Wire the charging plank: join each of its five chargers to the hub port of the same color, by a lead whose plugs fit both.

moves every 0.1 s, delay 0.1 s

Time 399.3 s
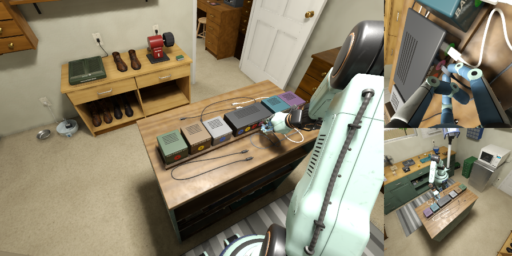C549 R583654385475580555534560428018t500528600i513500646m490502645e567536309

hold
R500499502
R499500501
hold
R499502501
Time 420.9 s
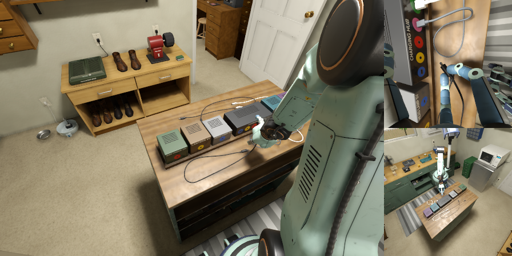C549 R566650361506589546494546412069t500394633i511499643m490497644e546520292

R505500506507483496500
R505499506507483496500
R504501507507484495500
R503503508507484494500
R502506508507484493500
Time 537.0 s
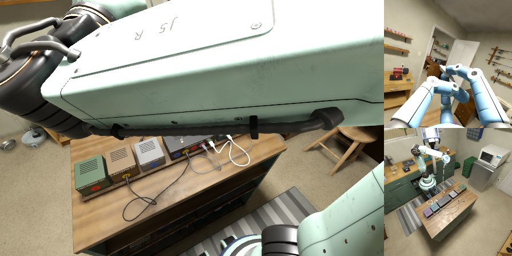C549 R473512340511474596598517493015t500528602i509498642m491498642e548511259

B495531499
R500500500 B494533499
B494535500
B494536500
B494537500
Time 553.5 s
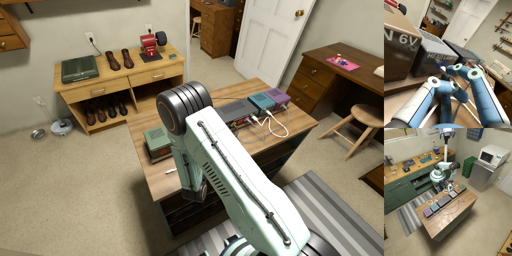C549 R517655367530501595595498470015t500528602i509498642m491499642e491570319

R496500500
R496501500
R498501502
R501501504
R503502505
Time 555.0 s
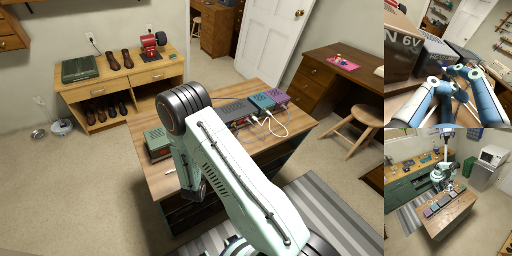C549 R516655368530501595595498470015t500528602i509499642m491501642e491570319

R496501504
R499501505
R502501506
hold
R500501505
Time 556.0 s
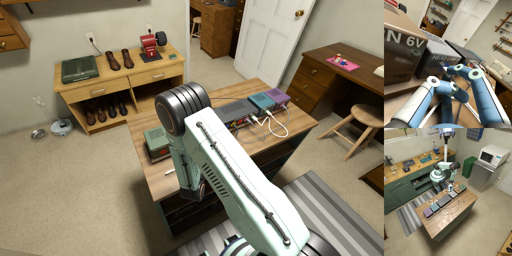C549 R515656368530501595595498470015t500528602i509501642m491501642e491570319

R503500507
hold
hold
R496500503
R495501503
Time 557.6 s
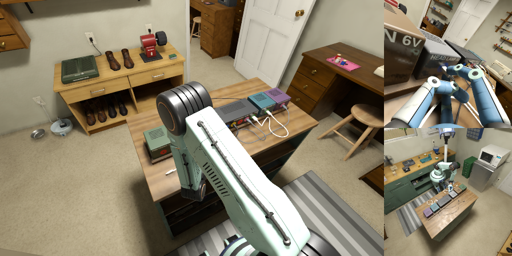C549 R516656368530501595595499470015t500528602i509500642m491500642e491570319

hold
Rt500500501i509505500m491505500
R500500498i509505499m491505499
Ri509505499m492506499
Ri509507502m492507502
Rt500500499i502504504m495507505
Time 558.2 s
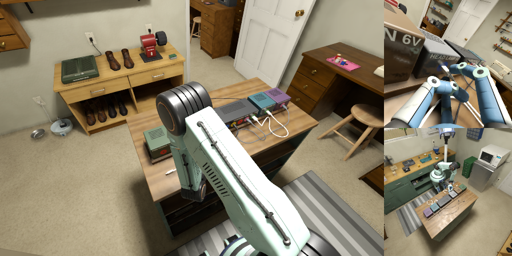C549 R516656368530501595595498470024t500528603i516503641m484504641e491570319

Rt500500498i499502503m498505505
Rm501502504
Rm503499503
Ri498500501m503498501
Rt500500501i498501502
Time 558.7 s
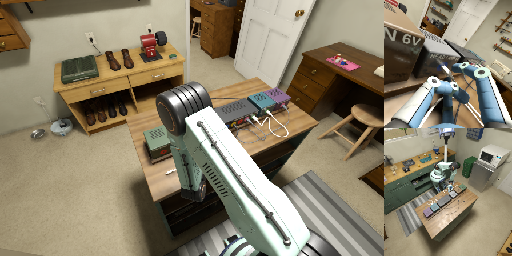C549 R516656368530501595595498470029t500528601i517507644m482509647e491570319

Rt500500502m502499499
Ri498501501
R500500498i499501501m501500500
R496500487
R492499476
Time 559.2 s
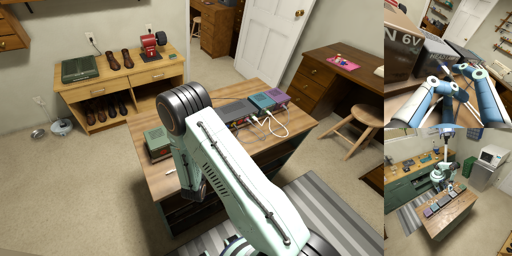C549 R516656368530501595595498470026t500528603i515508646m485508646e491570319

R490496471
R492491474
R495481483501500499500
R497475492499500500500
R498481497493501502500
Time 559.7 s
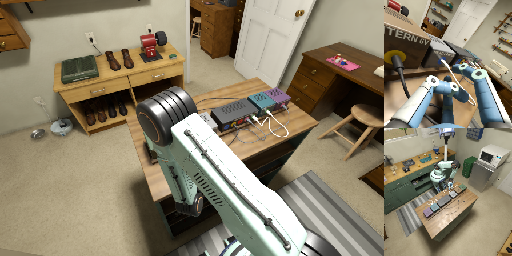C549 R512652355529501596596498471026t500528603i515509647m485508647e483567310

R498491498486502504500
R498495499483502505500
R498496500483501506500
R498496500482501507500
R498496499482500507500
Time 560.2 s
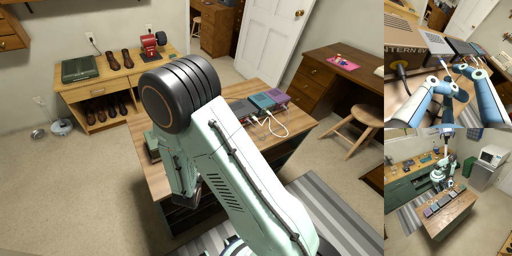C549 R511646354530525592595498469026t500528603i515509647m485508647e493544301

R498496499483499507500
R498496500483498507500
R498496501483497508500
R498496500483496509500
R498496499484495509500
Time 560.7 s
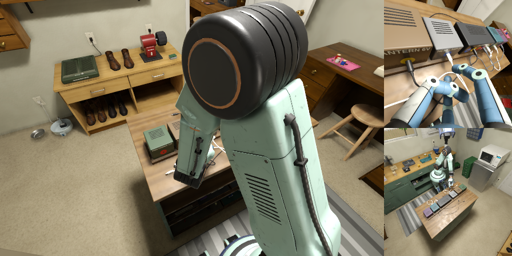C549 R510645353522557579596501472026t500528603i515509647m485508647e512526290

R498496499485494508500
R498496500485493508500
R498496500485492509500
R498495500486490510500
R498495500487490510500
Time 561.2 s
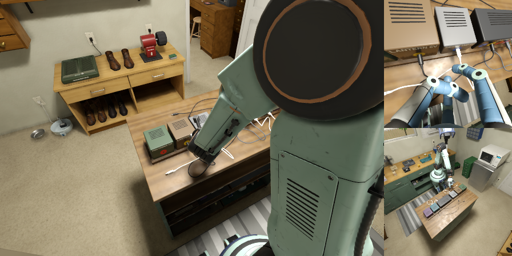C549 R508643352503579561598509483026t500528603i515509647m485508647e527517280

R498497500489491508500
R498498500492493506500
hold
hold
hold
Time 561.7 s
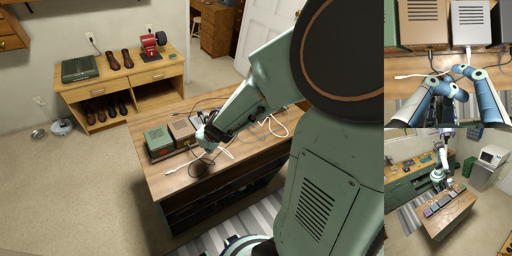C549 R507642352486588546598519494026t500528603i515509647m485508647e532516277

R490502494496495502500
R482504489491489504500
R481505488490487505500
R484504489490488506500
R485503490490488507500
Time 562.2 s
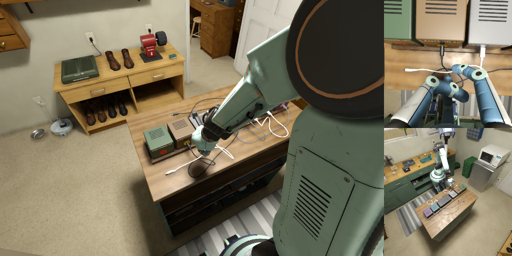C549 R501643348477591535597523505026t500528603i515509647m485508647e532516279

R486503491490488508500
R486504491490488508500
R487504492491488509500
R488504492491488510500
R488504493491489510500
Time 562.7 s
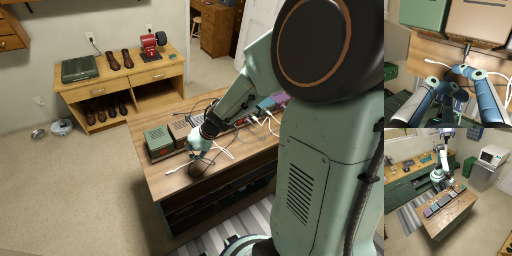C549 R493646342459590511590539521026t500528603i515509647m485508647e531519286

R488505493491490510500
R488506492492490511500
R488508492492490512500
R489511493491491511500
R491517494490492511500
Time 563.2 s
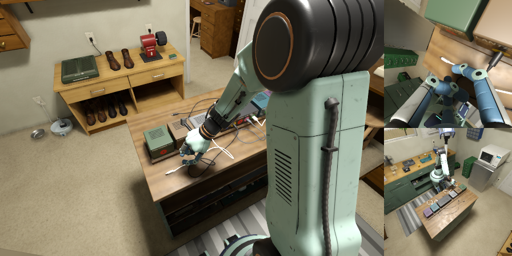C549 R486648337442580487575559530026t500528603i515509647m485508647e530526299

R494521496491494510500
R497516498494496506500
hold
hold
hold
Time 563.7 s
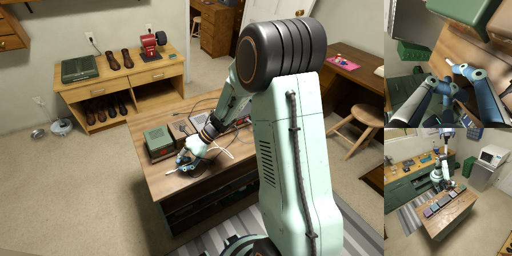C549 R483656334434570470563572528026t500528603i515509647m485508647e529536312

R500500500500501500500
R498501500500502500500
R496502499500503500500
R495503498500503500500
R495502498500504500500
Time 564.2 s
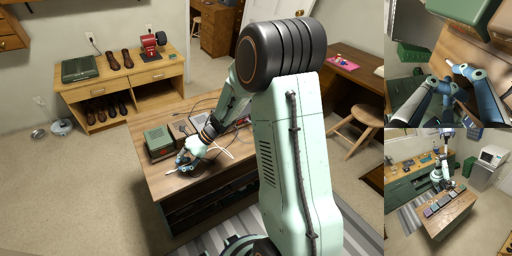C549 R482656334434570472564572527026t500528603i515509647m485508647e528536312

R496502499500504500500
R496503499500504500500
R496503498500504500500
R495502498500503500500
R495503498500503500500
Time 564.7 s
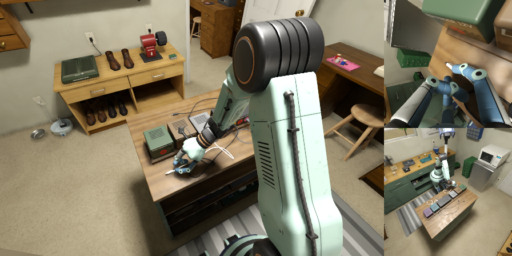C549 R479657334432569477566572522026t500528603i515509647m485508647e527536312

R496504498500504500500
R496504499500503500500
R497504499500502500500
R498504499
R498504500500501500500
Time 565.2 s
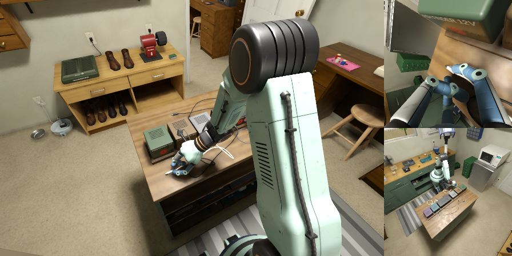C549 R477659333431569481567572518026t500528603i515509647m485508647e526537312

R499505500
R499506500
R499505500
R498504499
R498504499
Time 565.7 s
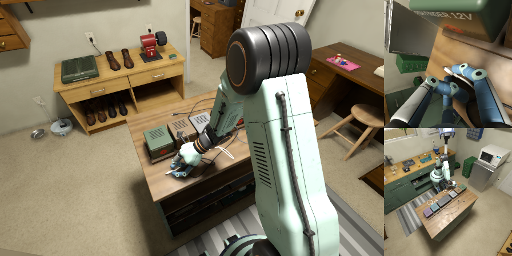C549 R476662333430569481567572518026t500528603i515509647m485508647e525538314

R498504499
R498504499
R498504499
R498504499
R498504499
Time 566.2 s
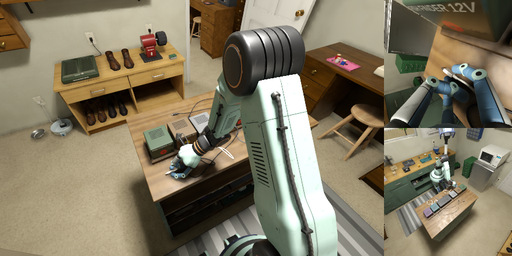C549 R475664332430569481567572518026t500528603i515509647m485508647e524540315

R498504499
R500500500m500502500
Ri500504501m500504501
Ri500504502
Ri500503501m499502501
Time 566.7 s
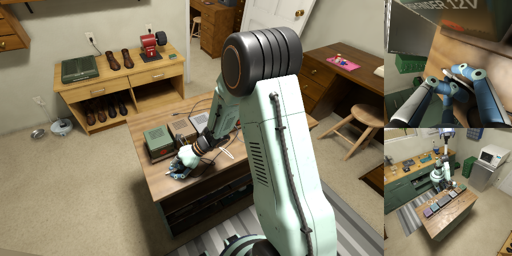C549 R474665332430569481567572518025t500528603i515508646m485508646e524540315

Ri501503501
Ri501504500m498502500
Ri502504500
R501502500i502505500
R501503500m498502501
hold
Ri500501502m500501501
Ri500502503m500502502
Ri500503504m500503503
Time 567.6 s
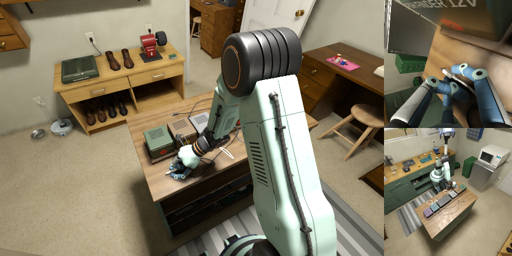C549 R474665332430569481567572518025t500528603i515508645m485508646e524541315

Ri490498501m510497501
Ri481491489m519491489
hold
Ri486496490m514496490
Ri487501493m513501493
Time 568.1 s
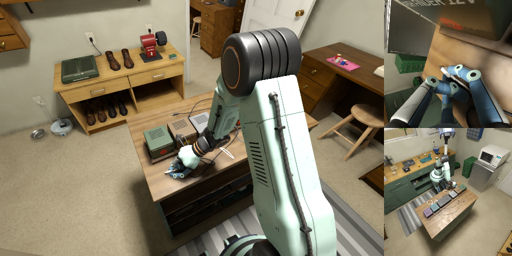C549 R475666332430569481567572518015t500528603i509501645m490501645e524541316

hold
Rm514500494
Rt500500498m514499493
hold
hold
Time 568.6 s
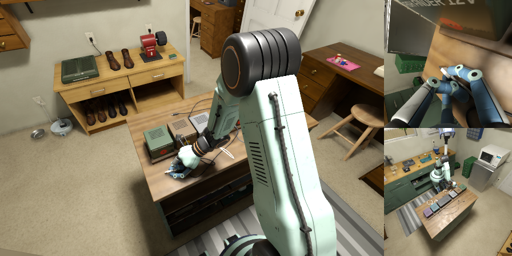C549 R475666332430569481567572518015t500528602i509502644m490502645e524541316

Ri484494489m517494489
Rm518493488
Rt500500501m518494489
Rt500500502i484497491m517497490
Ri484499491m517499491
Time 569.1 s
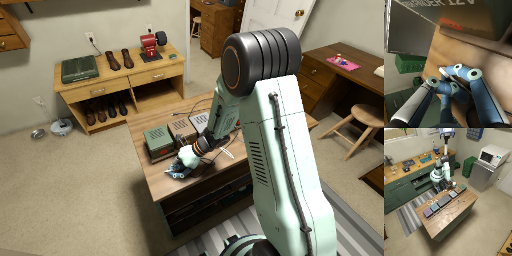C549 R475666332430569481567572518015t500528601i509499643m490498643e524541316

hold
hold
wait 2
R499500500
R498501499
R498502499
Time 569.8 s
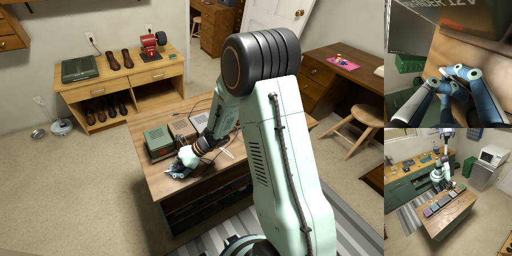C549 R474666332430569481567572518015t500528603i509499643m490499643e523541316

R498502499
R498502500
R498502500
R498502499
R498502499
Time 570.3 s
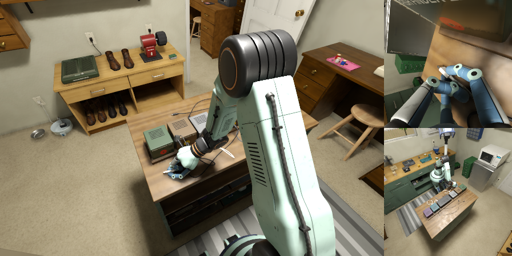C549 R473667332430569481567572518015t500528603i509499643m490499643e523542316

R498502499
R498502499
R498502499
R497503499
R497504499
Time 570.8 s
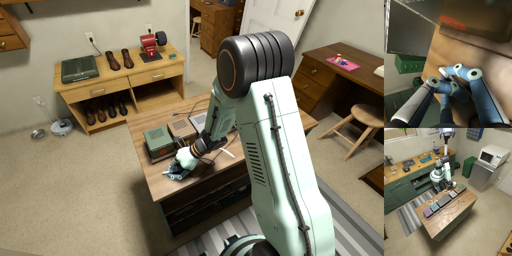C549 R472667331430569481567572518015t500528603i509498642m491498643e522542316

R501500500
hold
hold
hold
hold
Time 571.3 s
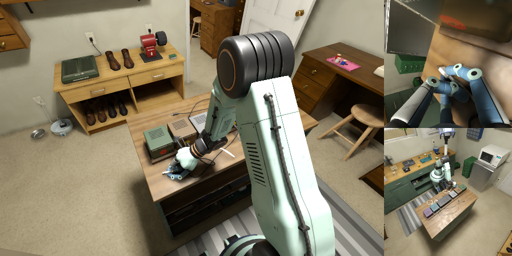C549 R472667331430569481567572518015t500528603i509498642m490498642e522542316

Rt500500498
R500500500500500502500
R500498500499501507500
R501497501498502509500
hold
hold
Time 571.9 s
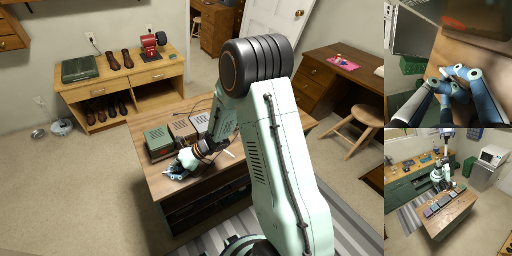C549 R473667331425563481561577516015t500528601i509498642m491498643e524544319

hold
hold
Rt500500502i510506501m490506501
Ri509505499m491505499
Rt500500499i509505499m491505499
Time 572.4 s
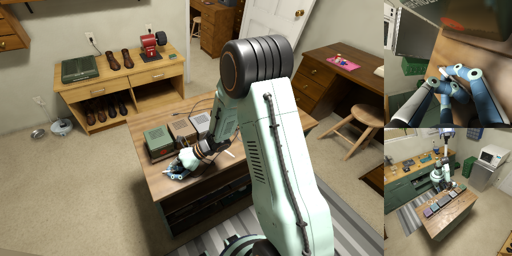C549 R473666331424562481561578515016t500528601i510499642m490499643e524545319

Ri507505501m493505501
Ri500504504m500503503
Ri493502503m505502503
Rt500500501i487502501m512500501
Ri486503501m513502501
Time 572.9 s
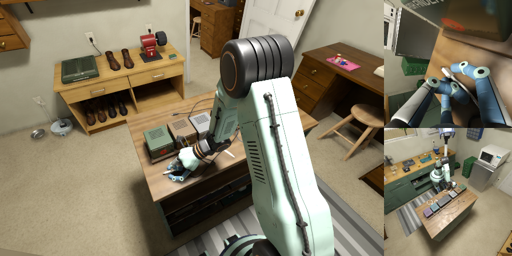C549 R473666332424562481560578516026t500528600i517504644m482504644e524544319

Rt500500502i489504501m512503501
Ri497506502m506505501
Ri503508501m502507500
Ri508509499m498509498
Rt500500499i493500495m510501495
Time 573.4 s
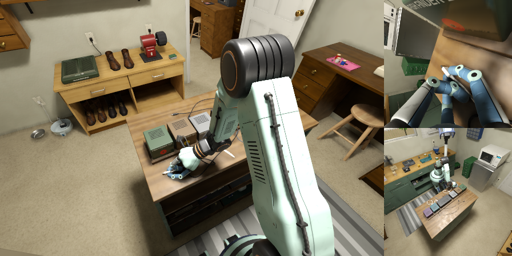C549 R473666332424562481560578515017t500528602i509504646m489504646e524544319

Rt500500498i482492488m519492488
Ri482492488m518492488
Ri482493487m518492487
Rt500500501i482497489m519496489
Rm518499490
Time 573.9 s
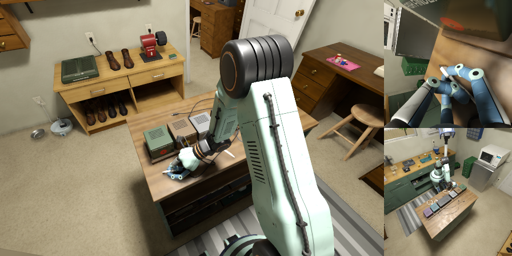C549 R473666331424562481561578515015t500528601i509500641m491499642e524545319

Rt500500502
hold
hold
hold
R503478501504501501500
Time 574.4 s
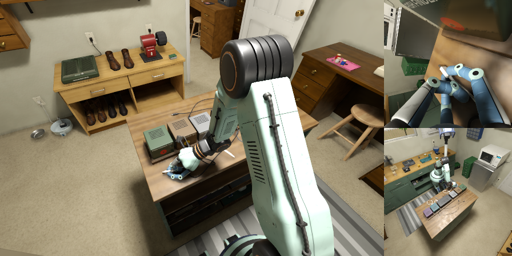C549 R473666331424562481561578515015t500528603i509500641m491499642e524545319

R507457503507502502500
R514450507509504501500
R520456513509506501500
R527464519509509501500
R534474522507510499500
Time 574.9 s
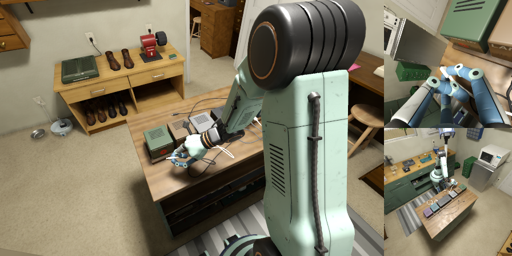C549 R480645336422562497560577522015t500528603i509500641m491499642e531529304

R538483522505511496500
R538492521504512492500
R532496518504511488500
R526498514504509485500
R522499512504509484500
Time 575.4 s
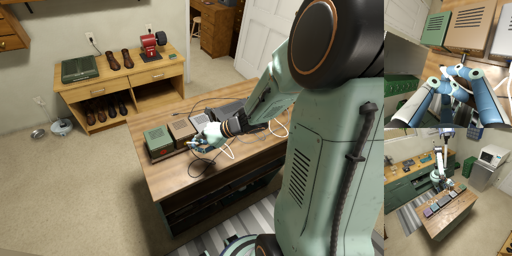C549 R499638348433572518574566515015t500528603i509500641m491499642e538521292

R519499511504509484500
R518499510504509484500
R518499510505509484500
R518499510505510485500
R518499509506510485500
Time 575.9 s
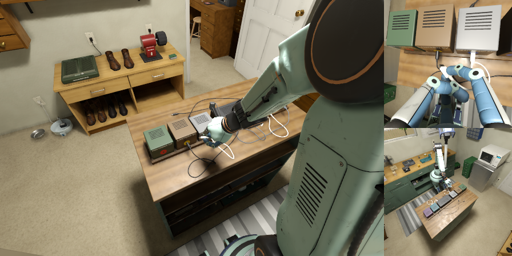C549 R511638354461585535591540505015t500528603i509500641m491499642e537516281

R519499510507510485500
R520499511507511486500
R523501512507511487500
R525503512506511487500
R525505511507511487500
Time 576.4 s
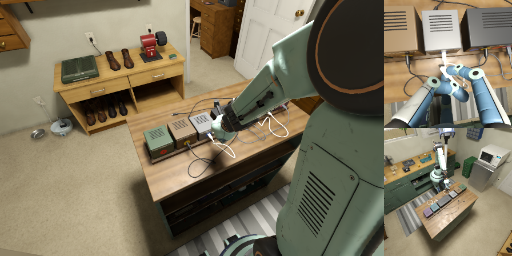C549 R523638361491586550598516489015t500528603i509500641m491499642e536515277

R524507510508511487500
R521510508508511487500
R520513506508510486500
R518514505509508486500
R516514504511507486500
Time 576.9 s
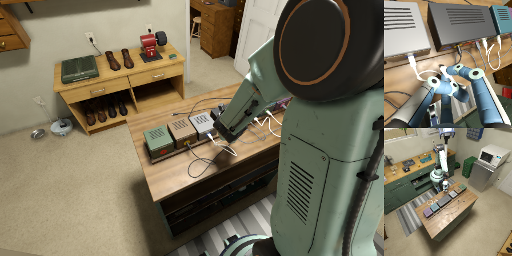C549 R537642366523576561595496470015t500528603i509500641m491499642e532519286

R513513503512505486500
R509512502513502487500
R506511502514501488500
R505510503515500489500
R504511503516498490500
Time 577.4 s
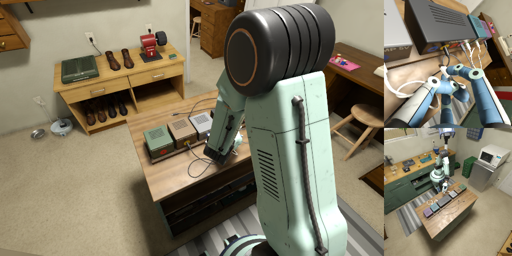C549 R543648368542552575591482461015t500528603i509500641m491499642e523530303

R503510503517497492500
R501510504518496494500
R500509504517495496500
R499509504517494498500
R499508503517494499500
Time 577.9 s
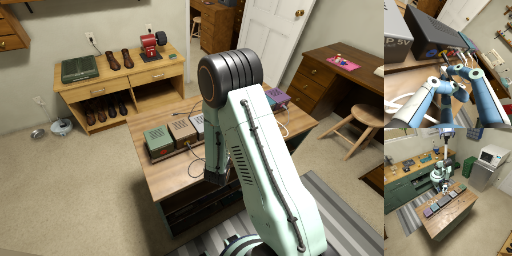C549 R543653371540521589591485462015t500528603i509500641m491499642e514552321

R499505501511496500500
R500502500
hold
hold
R500500501
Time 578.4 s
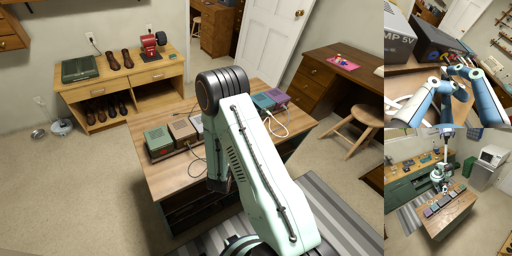C549 R543655371536509593593489465015t500528603i509500641m491499642e513565329

R499500502
R498499504
R497499504500500501500
R497500504
R497500505499499501500
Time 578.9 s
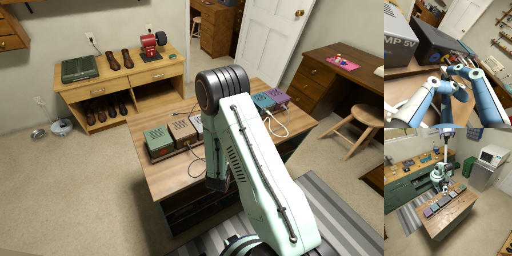C549 R542654373536509593593490465015t500528603i509500641m491499642e512564328

R497499505499499501500
R497499504
R497500504500500501500
R497500505500500502500
R498500505
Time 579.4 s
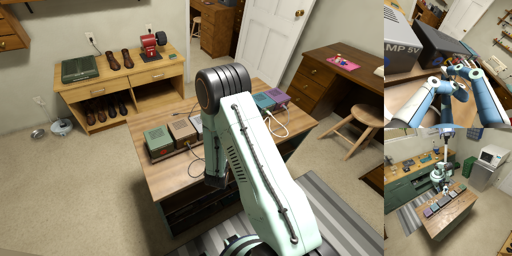C549 R540654375535511593594492466015t500528603i509500641m491499642e513562327

R498500504
R498501504
R500502505
R501502504
R502502503
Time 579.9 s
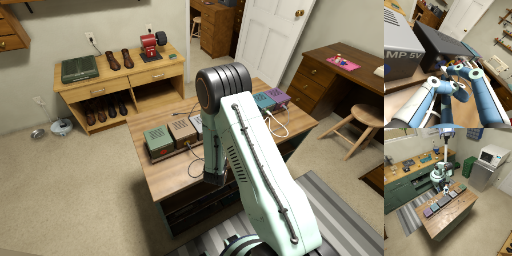C549 R539655378535511593594492466015t500528603i509500641m491499642e513562327

R502502502
R501501502
R501501502
R501501502
R501501503
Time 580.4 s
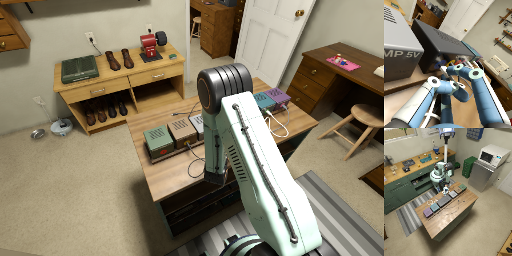C549 R540656379535511593594492466015t500528603i509500641m491499642e514563328

R500500500
hold
hold
hold
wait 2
R499499501499499500500
